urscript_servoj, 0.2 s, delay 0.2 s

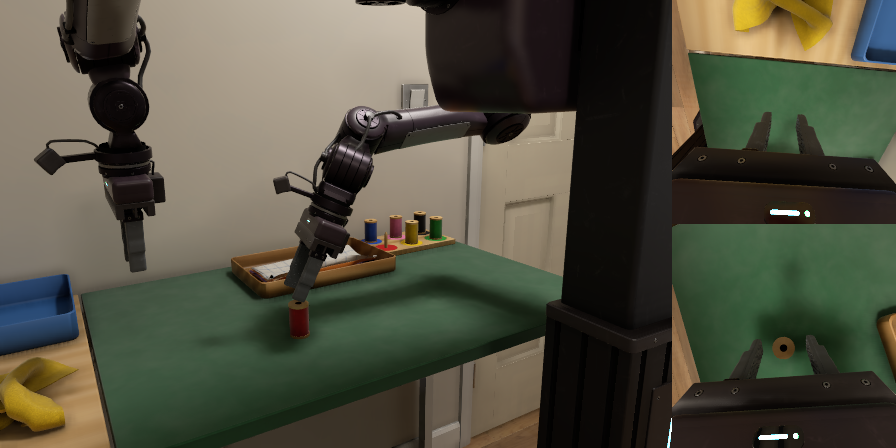R joints 48 -10 -92 78 -53 -40 75, 277 270 865, 7 43 -90, 99 -17 -1, 56. L joints 94 114 -109 116 -71 -9 3, 272 507 953, 10 0 -100, 99 6 10, 32. Torso joints 819. Base. Camera -472 554 1164, 88 -42 -24, -44 -90 -2
servoj([0.8349, -0.1798, -1.5980, 1.3682, -0.9180, -0.6963, 1.3062]) # right
rq_move(124) # right
servoj([1.6453, 1.9979, -1.9090, 2.0213, -1.2362, -0.1526, 0.0550]) # left
rq_move(181) # left
set_torso([0.819])
set_base([0.000, 0.000, 0.0000])

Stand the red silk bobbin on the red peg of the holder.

servoj([0.7829, -0.2090, -1.7009, 1.2216, -0.7336, -0.6300, 1.1661]) # right
set_base([0.000, 0.000, -0.0003])
